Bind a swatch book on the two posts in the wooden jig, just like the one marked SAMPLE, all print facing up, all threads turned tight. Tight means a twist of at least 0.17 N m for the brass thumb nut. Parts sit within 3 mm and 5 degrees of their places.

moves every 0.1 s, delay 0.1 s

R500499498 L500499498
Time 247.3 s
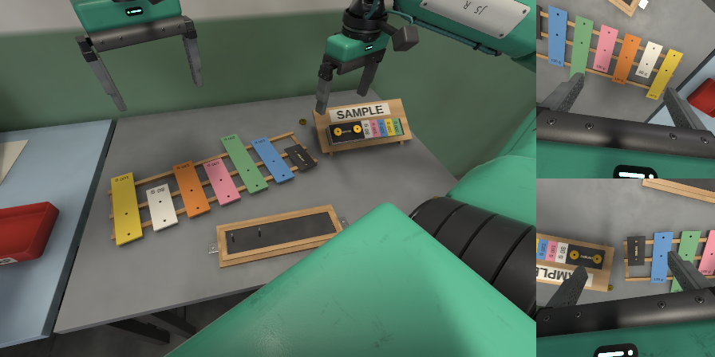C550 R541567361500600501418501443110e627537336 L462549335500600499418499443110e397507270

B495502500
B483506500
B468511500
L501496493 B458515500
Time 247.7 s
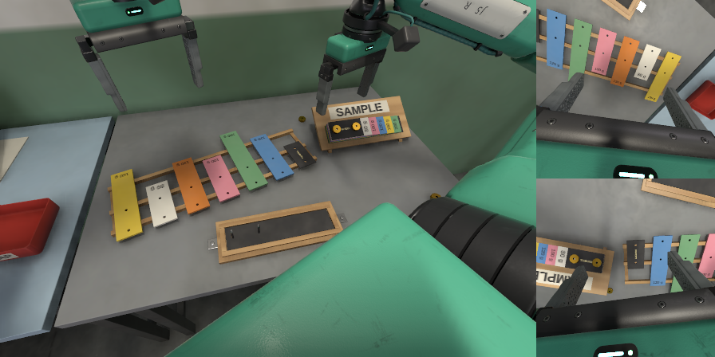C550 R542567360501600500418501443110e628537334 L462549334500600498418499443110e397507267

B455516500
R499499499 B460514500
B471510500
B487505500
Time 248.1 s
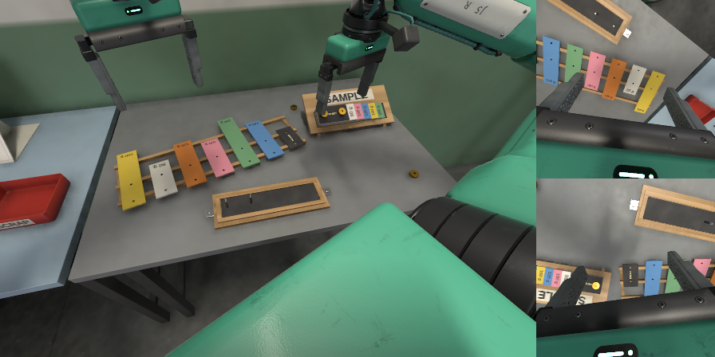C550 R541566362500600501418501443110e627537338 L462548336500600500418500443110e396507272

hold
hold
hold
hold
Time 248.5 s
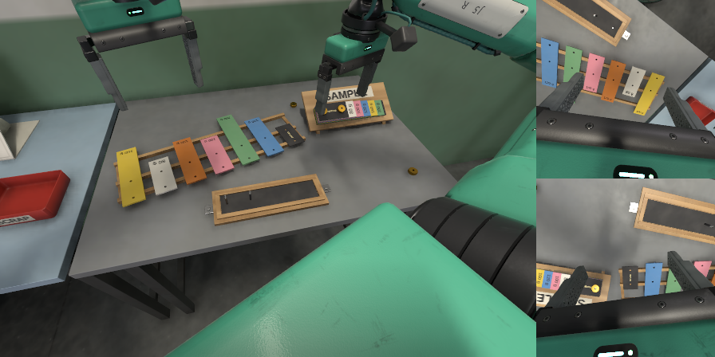C550 R541567361501600500418501443110e627537335 L462549335500600499418499443110e397507269

hold
hold
hold
hold
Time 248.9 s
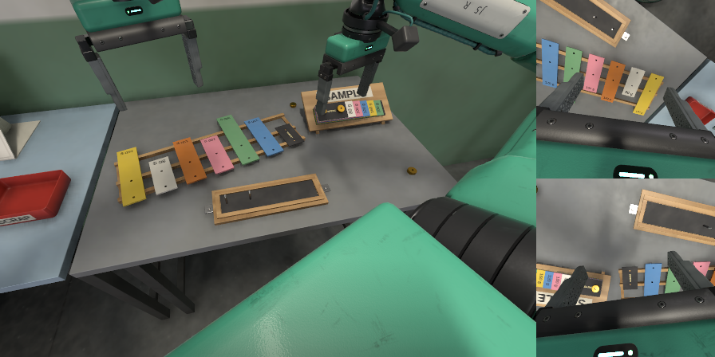C550 R541567361500600501418501443110e627537336 L462549335500600499418499443110e397507270

hold
R493503500500501500460 L494499492
R484508503500502500460e490493510 L486499487
R474514507500503500460e482489516 L477499480
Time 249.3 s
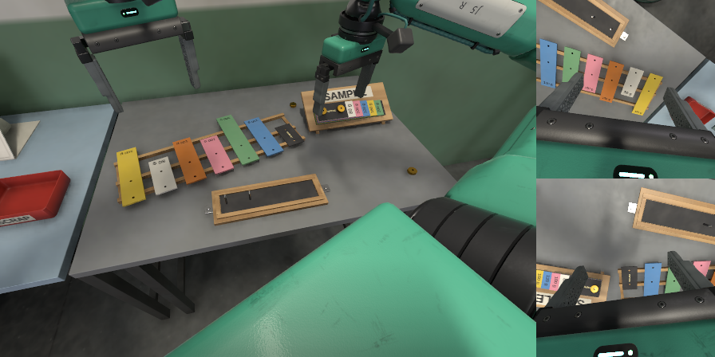C550 R538569362500600500417501444090e625535338 L459549333500600499418499443110e393507267

R466519510500503500478e475483520 L470499474
R459523512501503500500e468480524 L464499468
R455526514501503500500e463484527 L461499464
R453527515500503501500 L459500463
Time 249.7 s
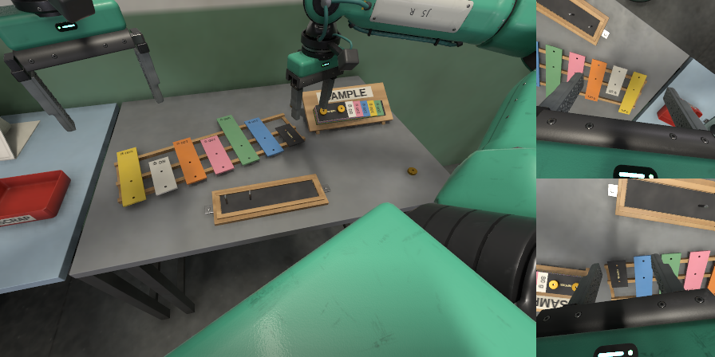C550 R521579368501600500414501448068e611527348 L445549320500600500418500443110e380509254

R452527515500503501500 L459500464
R452527515501503501500 L459499464e471508459
R454527515501503501500 L460499464e474507458
R458525513501504501500 L464499466e478509461
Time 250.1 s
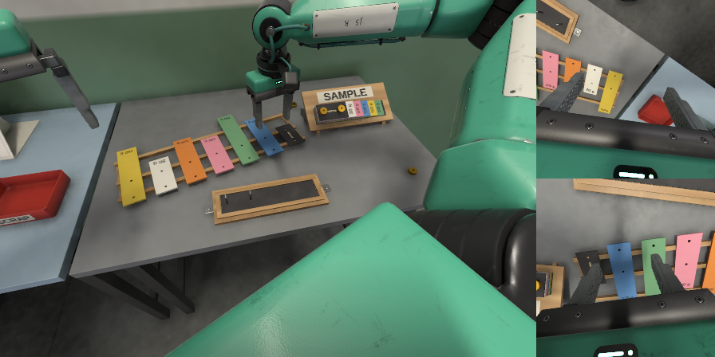C550 R500592374501600500412500452068e591523358 L427549304500600500418500443110e367513235

R463521511501504501500 L468499470
R472516509 L476499478
R482511507500502501500 L484499485
R492511504 L493499492
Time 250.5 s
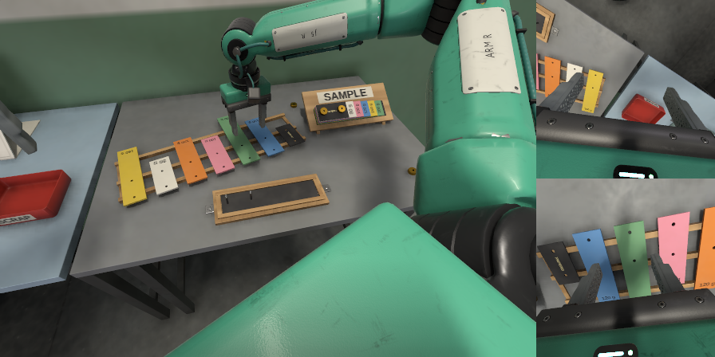C550 R487599379500600499410500456068e578523363 L416549294500600499418500443110e361516223

R498512500
R501508499501500500500
hold
hold
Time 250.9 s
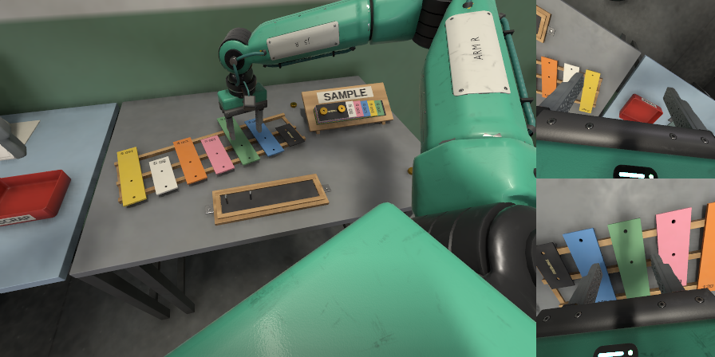C550 R487603379500600500410500456068e576525364 L416549294500600499418499443110e361517222

hold
R500499499
hold
hold
R500498498 L501499498
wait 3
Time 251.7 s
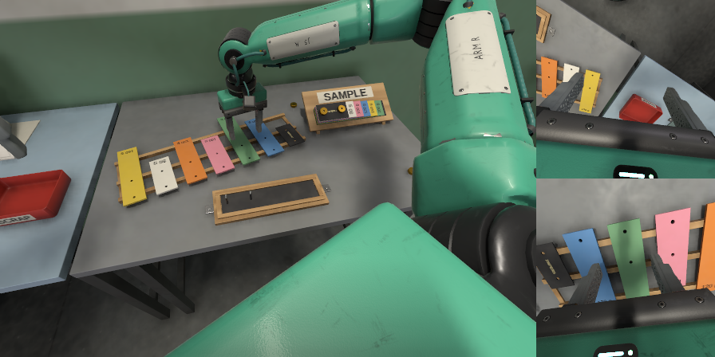C550 R486603379500600500410500456068e576525364 L416549294500600499418499443110e361517222

R498522499500499500500e491506504
R497542499e486514507
R498539499500499500500
R499524499 L500499499
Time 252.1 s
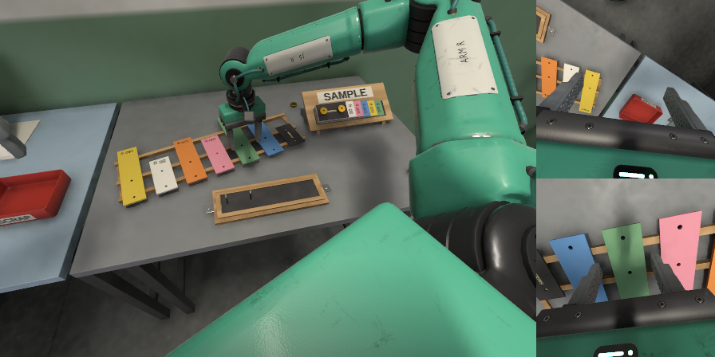C550 R485616378500600500411500455068e573529366 L416549294500600499418499443110e361516222

R501513499
R501507498
R500503499
hold
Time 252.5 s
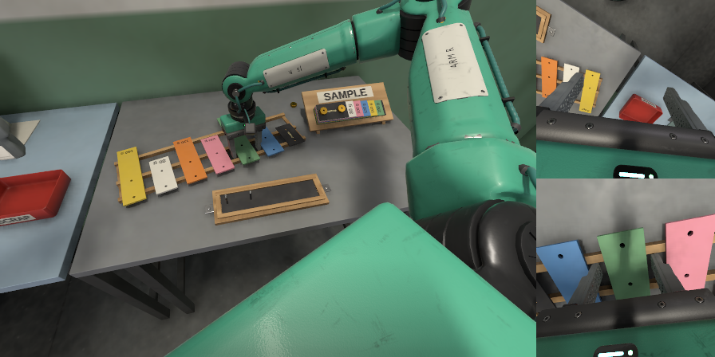C550 R485620379500600500411500455068e572531367 L416548294500600499418499443110e361516222

hold
R500499499500500500460
R501499499500500500460
R501499499500500500460
R500499499500500500490
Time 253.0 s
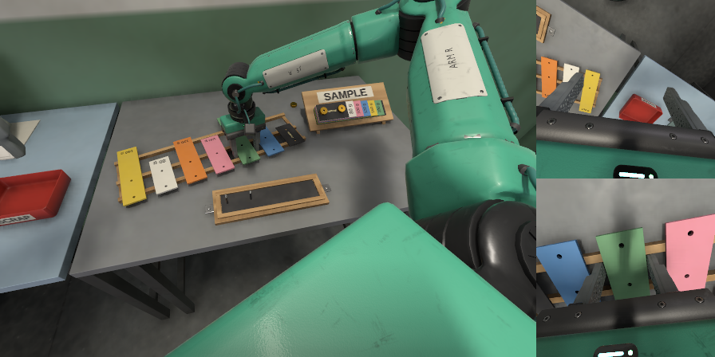C550 R485620379500600500411500455054e572531367 L416548294500600499418499443110e361516222

R500499499500500500490
R500499499501500500490
hold
R500499499500500500500
hold
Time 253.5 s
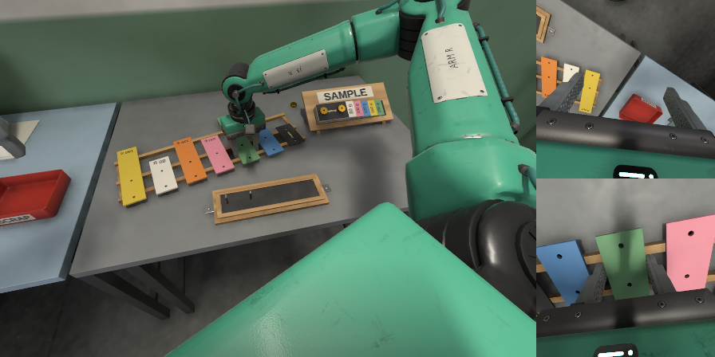C550 R485620379500600500411500455054e572531367 L416548294500600499418499443110e361516222

hold
hold
R501494499
R500488498500501500500
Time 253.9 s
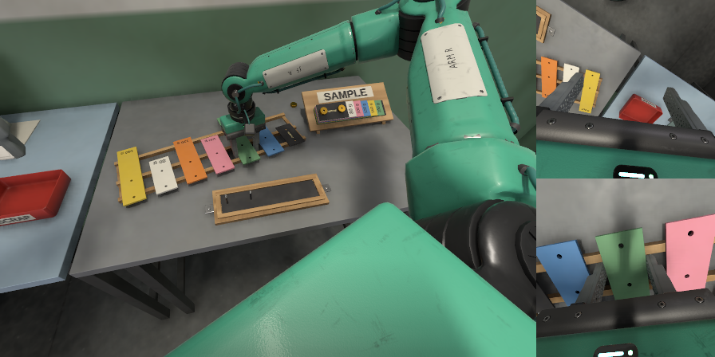C550 R485620378500600500411500455054e572531366 L416548294500600499418499443110e361516222

R499476497500507500500
R499466495500515500500e500484496
R498471492500522500500e499483496
R497482489500527500500
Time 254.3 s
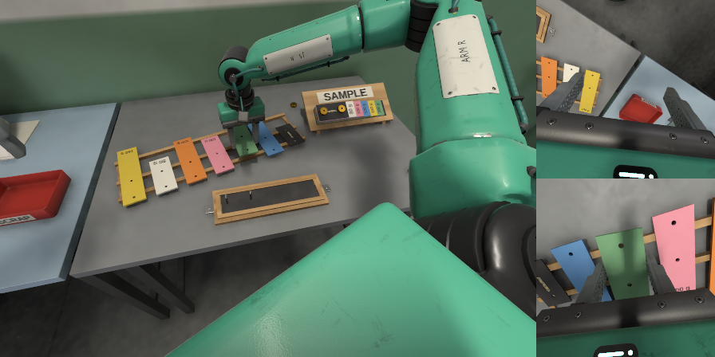C550 R485609377500600500403500475054e573525365 L416549294500600499418499443110e361517222

R496491488500528500500
R496494487500528500500
R496496486500529500500e493493499
R496497485500529500500
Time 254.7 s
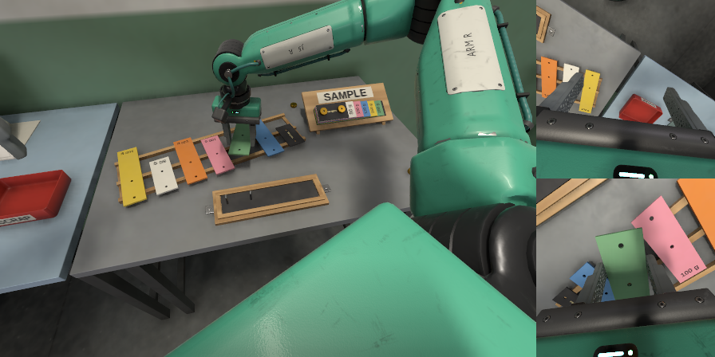C550 R483606371500600500402500519054e572522364 L416549294500600499418499443110e361517222

R496498485500529500500e496504502
R496499485500529500500e497507503
R497500486500529500500e495501501
R496498486500528500500e493496500
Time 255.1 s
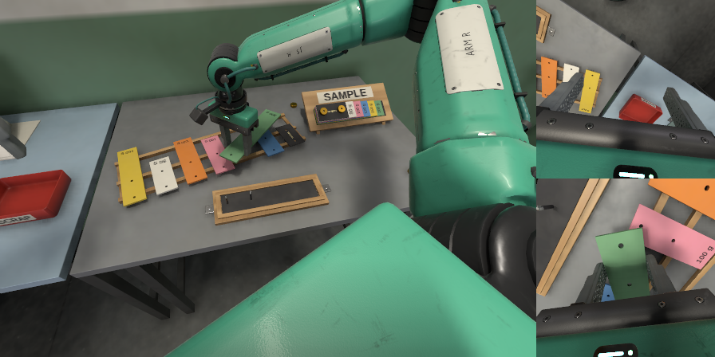C550 R482606365500600500419500559054e570522364 L416549294500600499418499443110e361517222

R496498485500528500500e492493499
R496499486500529500500
R497500487500529500500
R497500489500528500500
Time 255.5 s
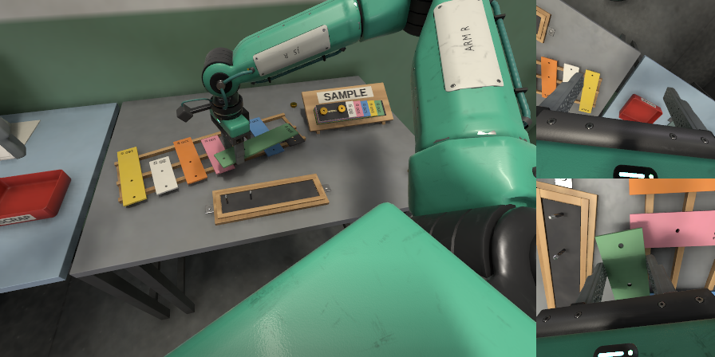C550 R480606359500600500452500588054e568519364 L416549294500600499418499443110e361517222

R498501491500524500500
R499502493500518500500
R500501496500510500500
R500500499
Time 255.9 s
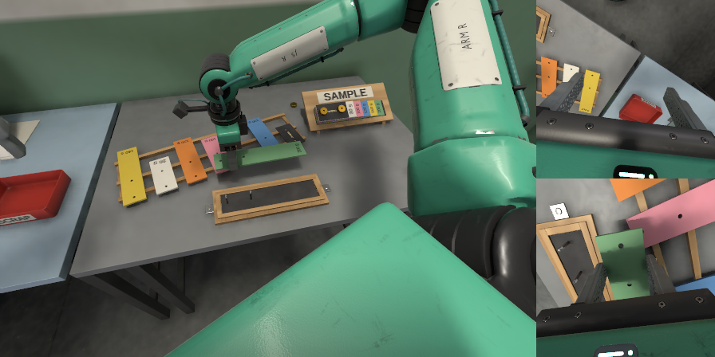C550 R479607357500600500479500598054e566518364 L416549294500600499418499443110e361517222

hold
hold
R505501477e497494498
R510502455
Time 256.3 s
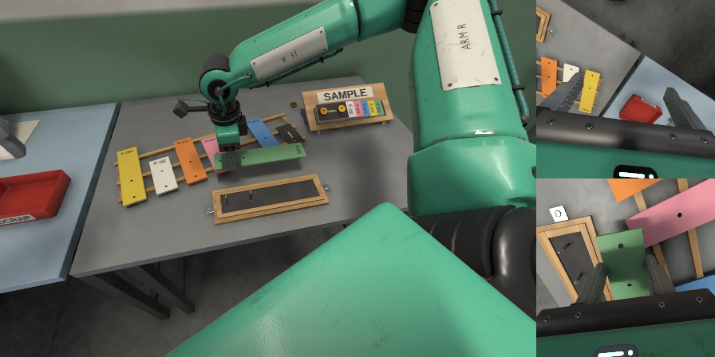C550 R480607353500600499479500598054e566517363 L416549294500600499418499443110e361516222

R511502447
R510503451500499499500
R507505470
R503505490
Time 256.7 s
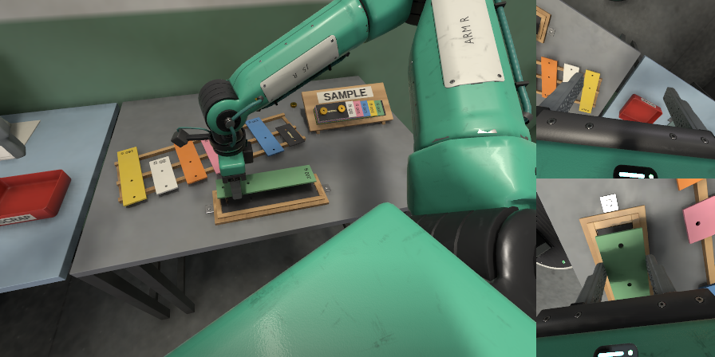C550 R484609335500600501478499598054e564515363 L416548294500600499418500443110e361517222

R501503499
hold
R500499499
hold
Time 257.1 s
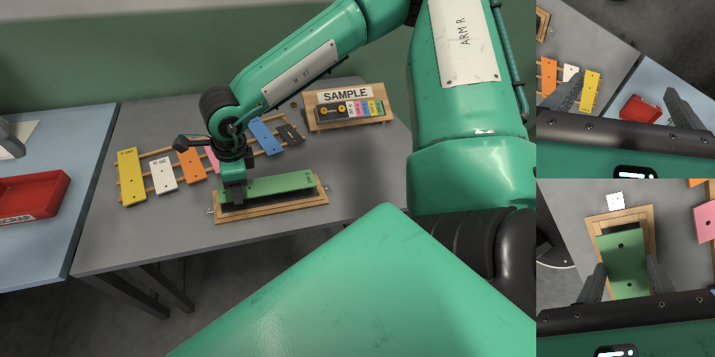C550 R484610334500600500478500598054e564516363 L416549294500600499418499443110e361517222

hold
R501500500
R502502499
R502503499e498499500
R501504499
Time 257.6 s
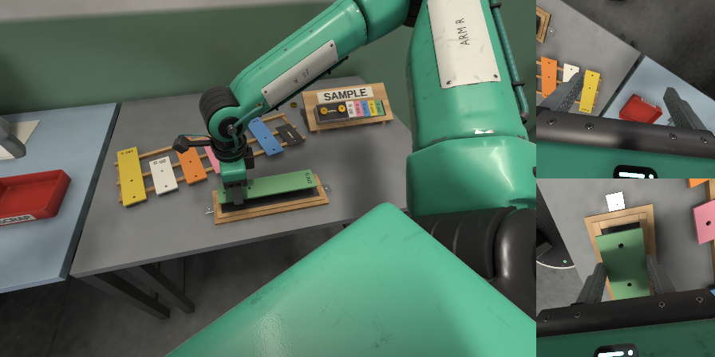C550 R485611334500600500478500598054e563516363 L416549294500600499418499443110e361517222

R500504499e498506503
R500505499e500511505
R500505500e501513505
R501505500e501511504
